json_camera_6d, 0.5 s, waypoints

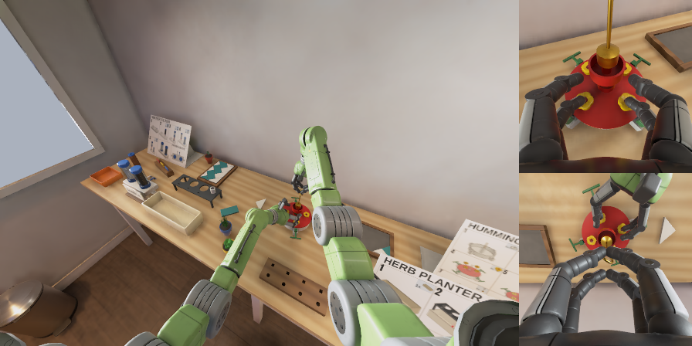R 191 70 773, 1 77 64, -89 -29 36, 0, tips 18 -5 146, 18 8 146, -18 7 146, -18 -6 146. L 160 197 853, 68 8 73, 60 52 -61, 60, tips 18 38 147, 18 -38 147, -18 -38 146, -18 38 146. Base. Camera 779, 0 -76 -64
{"right": {"position": [0.191, 0.070, 0.773], "rotation": [-0.462, 0.572, -0.677, -0.887, -0.292, 0.359], "gripper": 0.000, "thumb": [0.018, -0.005, 0.146], "index": [0.018, 0.008, 0.146], "middle": [-0.018, 0.007, 0.146], "ring": [-0.018, -0.006, 0.146]}, "left": {"position": [0.160, 0.197, 0.853], "rotation": [0.426, -0.852, -0.304, 0.598, 0.517, -0.612], "gripper": 0.060, "thumb": [0.018, 0.038, 0.147], "index": [0.018, -0.038, 0.147], "middle": [-0.018, -0.038, 0.146], "ring": [-0.018, 0.038, 0.146]}, "base": [0.000, 0.000, 0.000]}

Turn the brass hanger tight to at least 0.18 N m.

{"right": {"position": [0.191, 0.070, 0.774], "rotation": [0.600, 0.512, -0.615, -0.800, 0.391, -0.455], "gripper": 0.000, "thumb": [0.018, -0.003, 0.145], "index": [0.018, 0.005, 0.144], "middle": [-0.018, 0.004, 0.144], "ring": [-0.018, -0.002, 0.145]}, "left": {"position": [0.159, 0.208, 0.861], "rotation": [0.436, -0.851, -0.292, 0.599, 0.517, -0.612], "gripper": 0.060, "thumb": [0.018, 0.038, 0.147], "index": [0.018, -0.038, 0.147], "middle": [-0.018, -0.043, 0.147], "ring": [-0.018, 0.038, 0.148]}, "base": [0.000, 0.000, 0.000]}
